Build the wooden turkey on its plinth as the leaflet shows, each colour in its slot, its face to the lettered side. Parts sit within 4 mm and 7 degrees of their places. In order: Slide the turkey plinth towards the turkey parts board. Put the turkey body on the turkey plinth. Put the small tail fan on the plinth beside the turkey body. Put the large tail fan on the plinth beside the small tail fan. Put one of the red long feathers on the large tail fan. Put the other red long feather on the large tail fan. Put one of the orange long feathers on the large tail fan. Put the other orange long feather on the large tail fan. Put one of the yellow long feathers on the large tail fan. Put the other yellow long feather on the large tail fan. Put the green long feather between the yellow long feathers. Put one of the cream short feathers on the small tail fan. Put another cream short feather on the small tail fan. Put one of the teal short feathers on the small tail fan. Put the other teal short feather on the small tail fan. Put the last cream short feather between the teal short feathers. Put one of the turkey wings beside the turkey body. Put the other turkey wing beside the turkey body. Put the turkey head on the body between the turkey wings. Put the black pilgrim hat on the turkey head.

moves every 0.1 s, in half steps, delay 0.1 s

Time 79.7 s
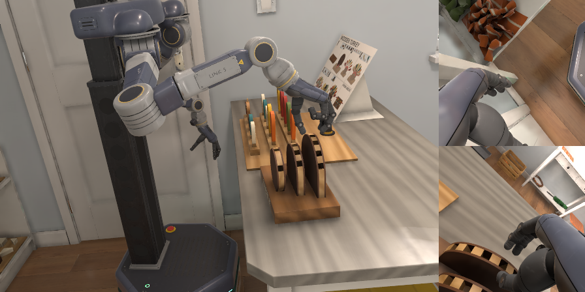C523 R552593474503600495600497509033t515523625i523571626m506569625r490540565l479539560e452564453 L464689666458591506410458512096t515512623i521394624m504394625r487393622l472396602e401596638

Rt500471498i494525498m500480457
Rt500479497i494518496m501490469
Rm501497484
Rm501499494
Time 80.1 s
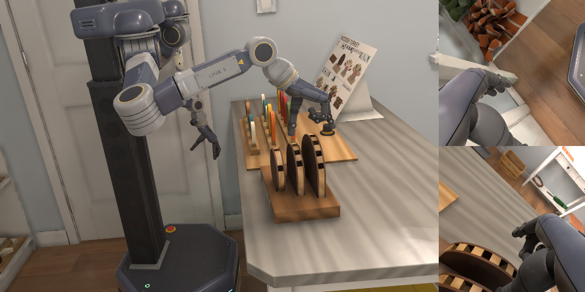C523 R552593474503600495600497509065t515492624i517601625m506543581r490540565l479539560e452564453 L464689666458591506410458512096t515512623i521394624m504394625r487393622l472396602e401596638

Rm500501496
R498498504t501503501i500496501
R499496520498498498500t500511502i500489502
R497494540496498496500t500511501i500489501
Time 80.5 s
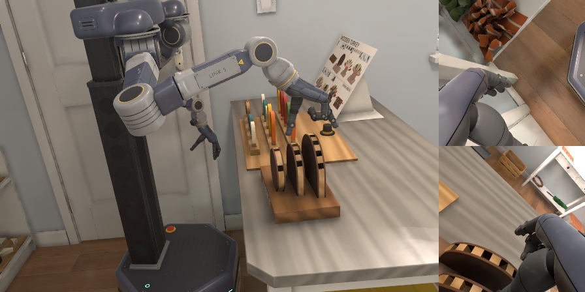C523 R552593474503600495600497509070t515489623i515604624m506543575r490540565l479539560e452564453 L464689666458591506410458512096t515512623i521394624m504394625r487393622l472396602e401596638

R497492566492500495500t500512500i500487500
R498490588486500493500t500509500i500489500e530488502
R497492602485498491500t500511500i500488500e542486505
R496494606485498491500t500512500i500488500e555488510
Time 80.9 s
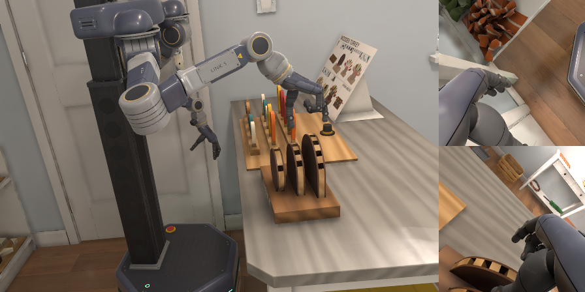C523 R552592487507599489599494510047t515503625i515588625m506544575r490540565l479539560e456563453 L464689666458591506410458512096t515512623i521394624m504394625r487393622l472396602e401596638

R496496606483498489500t500510500i500488500e567492517
R496498604483498489500t500510500i500493500e580490528
R494498604483498489500t500509500i500495500e590484537
R494496606481498489500t500501499i500496499e599482547
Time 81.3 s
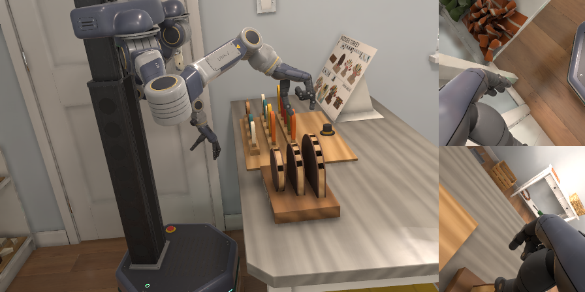C523 R552591510515596477598487513027t515516625i515574625m506544575r490540565l479539560e470560457 L464689666458591506410458512096t515512623i521394624m504394625r487393622l472396602e401596638

R496496606481498489500t501511498i501484497m500500498r500500499l500501498e607480568
R496496606481498489500t500501500i500498500m500500499r500500501l500501500
R496496604481498489500t501512498i501491498m500500498r500500499l500500499
R496498604481498489500t499498501i499507502m500500501r500500501l500500501e591486607
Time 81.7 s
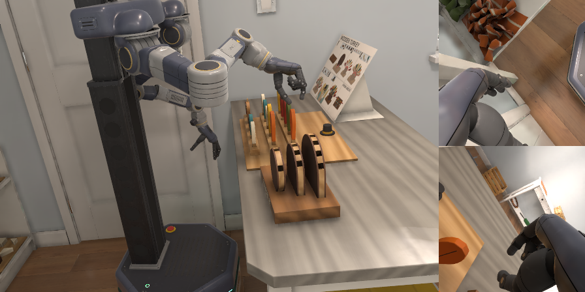C523 R552590532524590464597481516013t515525624i516564624m506544573r490540565l479540559e493557471 L464689666458591506410458512096t515512623i521394624m504394625r487393622l472396602e401596638

R494500604481500489500i499506501e580486614
R494502604481498489500e565490621
R492506604483498489500t500498500e551492624
R491510602485498489500
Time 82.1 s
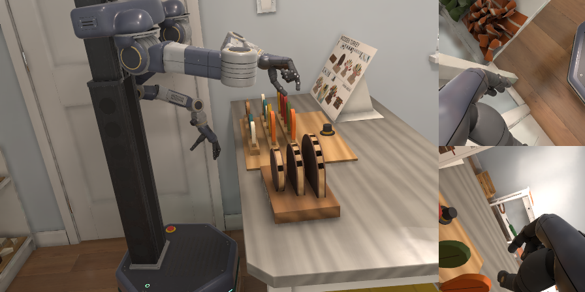C523 R551590555532581451595475521018t515524625i515570625m506544574r490540566l478540559e511554496 L464689666458591506410458512096t515512623i521394624m504394625r487393622l472396602e401596638

R491516598485498491500
R490522589486498493500
R491524568492498493500
R495522540496498496500e499506548
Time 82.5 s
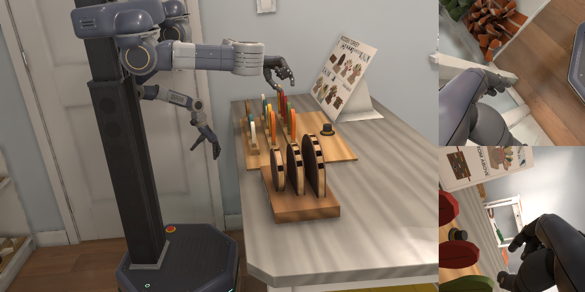C523 R550593576538572442593471525019t515523624i515571625m506544574r490540566l478540559e516555522 L464689666458591506410458512096t515512623i521394624m504394625r487393622l472396602e401596638

R497514516
R498504502500500500500
hold
hold
